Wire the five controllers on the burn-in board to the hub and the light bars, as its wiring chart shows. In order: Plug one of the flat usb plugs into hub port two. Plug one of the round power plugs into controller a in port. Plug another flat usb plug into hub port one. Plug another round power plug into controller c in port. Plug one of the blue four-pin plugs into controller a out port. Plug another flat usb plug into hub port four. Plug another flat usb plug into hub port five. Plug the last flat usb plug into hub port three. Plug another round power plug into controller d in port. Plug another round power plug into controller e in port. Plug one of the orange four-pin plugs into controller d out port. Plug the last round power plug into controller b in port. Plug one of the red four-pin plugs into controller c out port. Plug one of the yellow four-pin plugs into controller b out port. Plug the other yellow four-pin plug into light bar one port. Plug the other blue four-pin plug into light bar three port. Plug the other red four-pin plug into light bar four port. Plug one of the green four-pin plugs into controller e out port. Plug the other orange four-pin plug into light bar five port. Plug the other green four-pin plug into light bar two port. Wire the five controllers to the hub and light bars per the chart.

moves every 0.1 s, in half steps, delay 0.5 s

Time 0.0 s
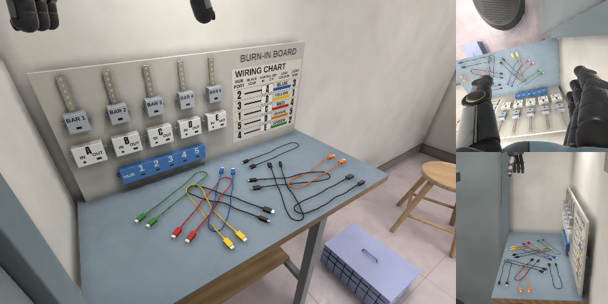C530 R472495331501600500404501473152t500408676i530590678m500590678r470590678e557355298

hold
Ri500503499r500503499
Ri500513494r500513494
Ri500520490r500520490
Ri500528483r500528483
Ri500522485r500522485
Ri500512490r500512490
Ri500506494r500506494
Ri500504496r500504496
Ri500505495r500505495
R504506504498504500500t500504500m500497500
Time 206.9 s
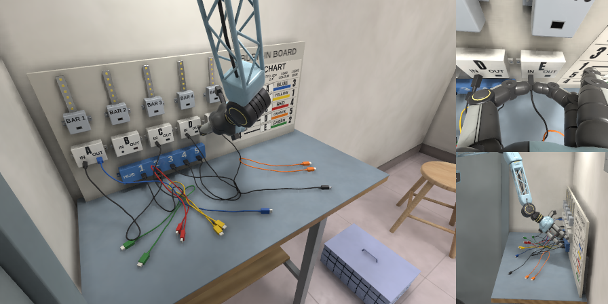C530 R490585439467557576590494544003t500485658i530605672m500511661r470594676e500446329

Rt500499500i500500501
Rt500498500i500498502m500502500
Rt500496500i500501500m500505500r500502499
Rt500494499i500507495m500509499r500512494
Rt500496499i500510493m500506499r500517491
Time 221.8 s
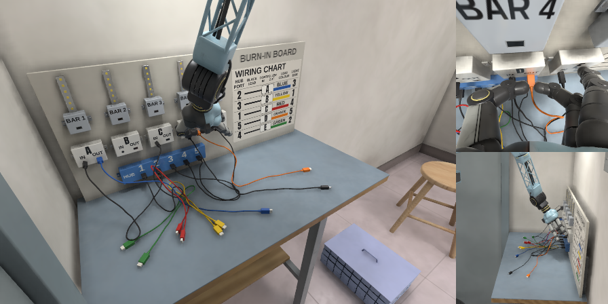C530 R474584430481578560593494537007t500483658i530596676m500514661r470602674e537430360

Ri500504498r500502499
Rt500495501
R502496496t500496501i500507496m500501499r500507495
R506488490i500515491m500500499r500509493
R512478484500502500500t500499501i500516489r500507495
R520470476500506500500t500502500i500514490r500514489
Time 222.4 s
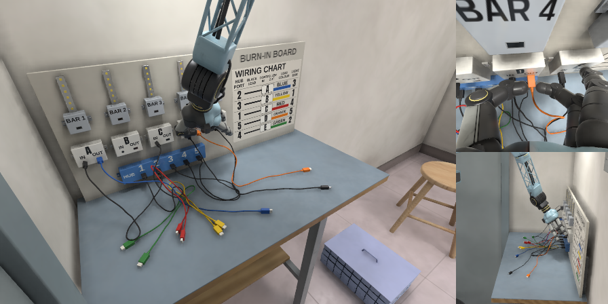C530 R474584430481578560593494537015t500480657i530600673m500518661r470605672e537430360

R534476470502514500500t500503500i500509492
R550488470504526500500t500503500i500506495r500508493
R566508472504540498500i500502498r500505496
R576522474504552498500i500505496r500508493
R584532474504558496500
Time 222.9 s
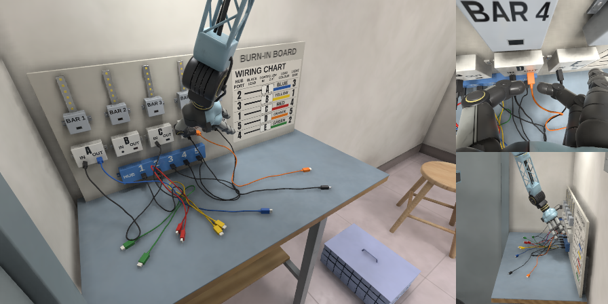C530 R475583429481578560593494537021t500476658i530612667m500519660r470609670e538427359

R588536474506560496500i500503497r500505495
R590538474506562494500r500501499
R590538476504564494500
R590538476504564494500
R592538478504562494500
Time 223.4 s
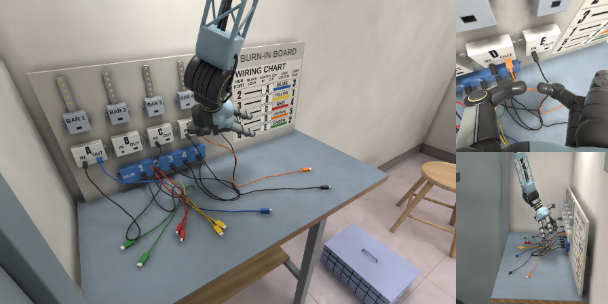C530 R490581421499576565599493509018t500478658i530622660m500519660r470620661e537424357

R590538478502562492500
R590538480502562492500
R592540480500562492500
R592538480500562492500
R592538480500564494500
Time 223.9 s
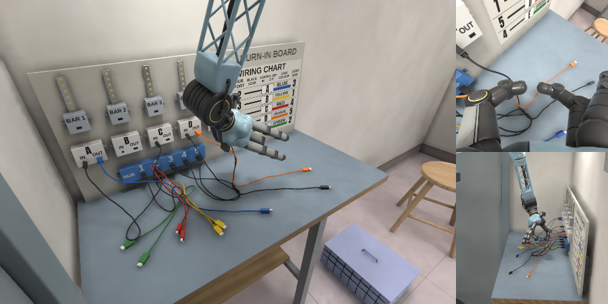C530 R512589415534573560591492459018t500479658i530624657m500519660r470625657e534434359

R592538480500562494500
R594538482498560494500
R590536482496558494500
R578530486496552494500
R562522488498540496500
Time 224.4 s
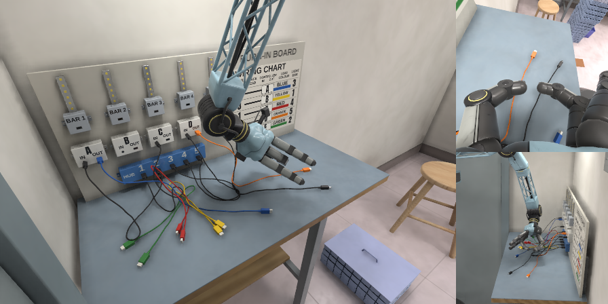C530 R537599409565569533554489417018t500479658i530625657m500519660r470625657e541449367

R540514492498526498500
R522508496500514498500
hold
hold
hold
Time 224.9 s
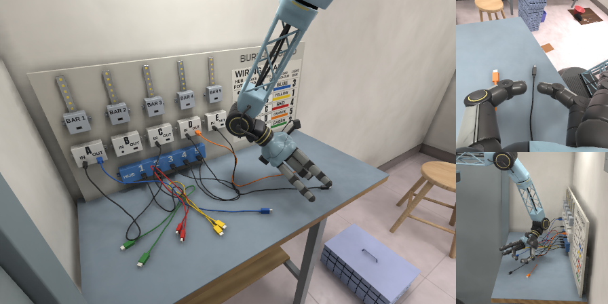C530 R563609402576565489497486401018t500479658i530625657m500519660r470625657e557464376

R502500500
hold
R502500500
hold
hold
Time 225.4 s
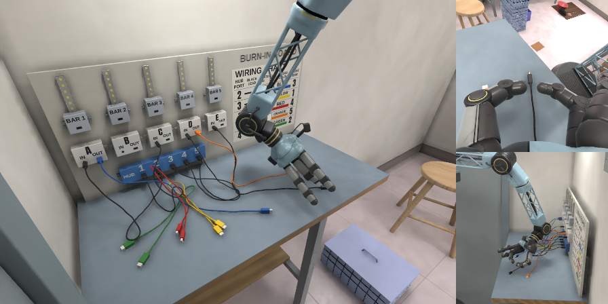C530 R569611401574563479485486402018t500479658i530625657m500519660r470625657e562468377

hold
R506510498500502500500
R514520496498504500500
R520530494498504500500
R520534494500504500500
R516532494
R510524496500502500500
R504518498
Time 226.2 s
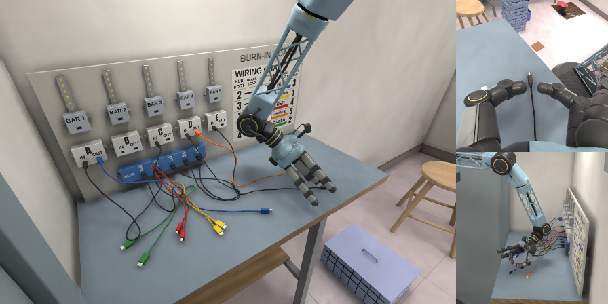C530 R570613401574563478484486402018t500479658i530625657m500519660r470625657e562468377

R502514498
R502508500
R502504500
hold
hold
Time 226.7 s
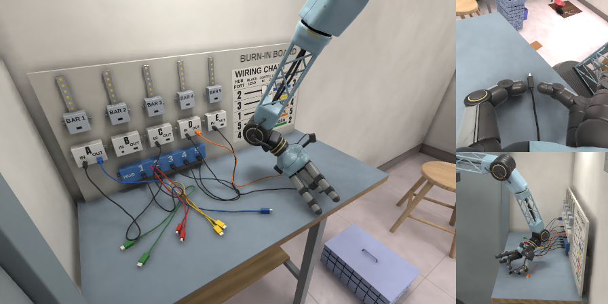C530 R574620399574563476481485403018t500479658i530625657m500519660r470625657e565475378

hold
R502502498t500501501m500498500
Rt500504500m500495499
Rm500495500
Rt500504500m500495500
Rt500504500m500495500
Rm500500499
Rt500501500m500501500
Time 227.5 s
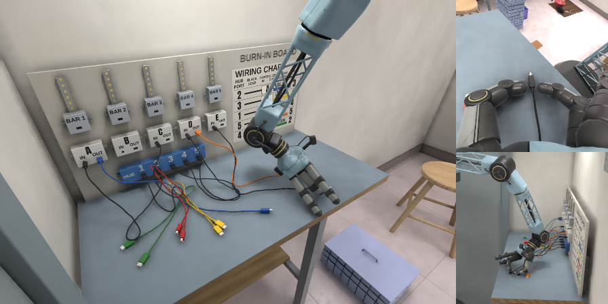C530 R575622400574563476481486403016t500480658i530625657m500518660r470625657e565477378

Rt500501498i500498502m500495497r500498502
Ri500496503r500497503
R500498498t500501499i500495504
R498492500t500502499i500496504m500496499
R496484500
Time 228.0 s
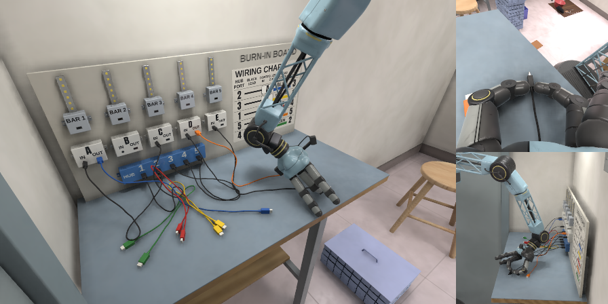C530 R575622400574563476481486403007t500484658i530625657m500514660r470625657e565477378

R492476500500498500500t500503499i500497503m500496499r500498501
R484466498500492500500t500504498m500495498r500497502
R474458494500482500500m500494497r500497503
R462446488500470498500t500505498m500493497r500492506
R452434482500460498500t500506497i500498501m500492496
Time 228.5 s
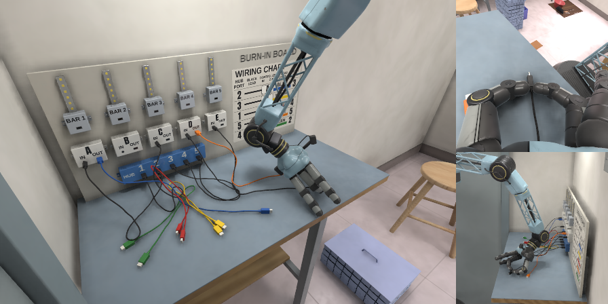C530 R574621399574563476481485403005t500483657i530620661m500511659r470622660e565477378

R444426478500450500500
R440422478500446500500t500507497i500498501m500490495r500495503
R438422478500446498500t500507496i500494504m500489494r500495503
R438422478500446498500t500508496i500492505r500494503
R440422476500444500500i500492505m500487493r500494503
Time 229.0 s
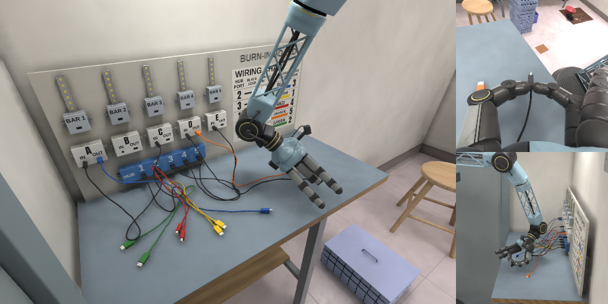C530 R568610398577563489498485401004t500484658i530617664m500511660r470615665e560465377

R440426476500446500500t500509495i500493504r500495503
R434434474500448498500i500494504m500486492r500496502
R428446474500452498500t500510494i500494503m500485491r500496502
R420460470502454500500i500495503r500496502
R416472470502458500500t500511493i500497501m500484490r500498501
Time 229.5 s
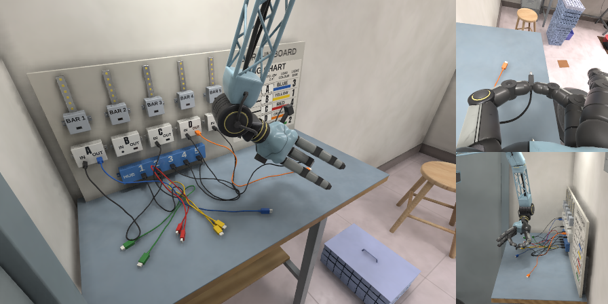C530 R553591393574563524541485410004t500484658i530611668m500511660r470608669e543440366

R410478468500460500500i500501500m500483490r500501500
R408482468500460500500t500512493i500502499m500482489r500502499
R410482468500458500500i500503498r500503499
R410480468500458500500t500513492i500503498m500481488r500504498
R410480468502458500500i500503498
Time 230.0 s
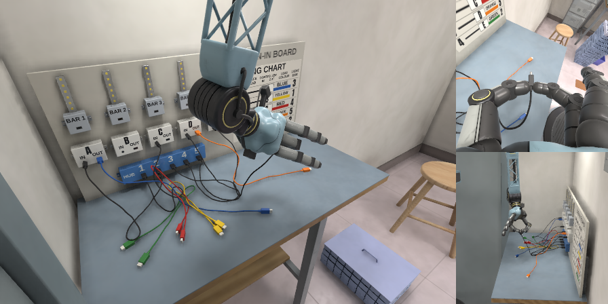C530 R532574386552563558581486443003t500484658i530601673m500511660r470600673e531421352

R410482468502458500500i500503499m500480487
R410482470500460500500t500514491m500479487
R410482472500460500500
R410488480500462500500t500515490i500499500m500478485
R406496490500466496500
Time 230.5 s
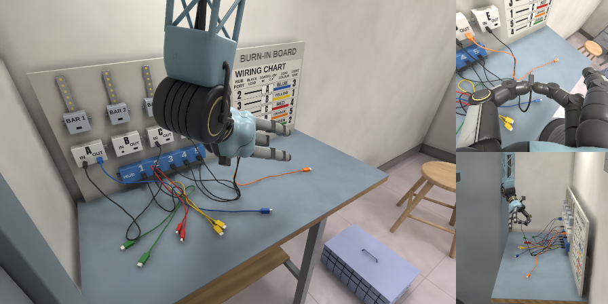C530 R507569378527563573596485477003t500485658i530603672m500511660r470604672e521416341

R402506508500472492500t500516489i500499500m500477484r500499501
R400514522502478490500
R400522534502482488500i500498501m500475483r500498501
R398526538502482488500
R398528540504482486500t500517488i500498501m500474482r500498501
